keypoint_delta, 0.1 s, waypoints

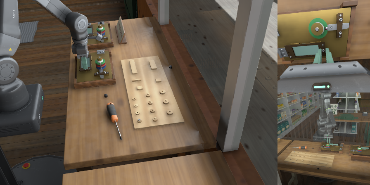R -293 761 1212, 0 100 0, 16 0 -99, 13. Base. Camera 815, -3 61 79, 100 4 0

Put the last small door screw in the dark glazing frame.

R543483447496502515501500479 B500500500
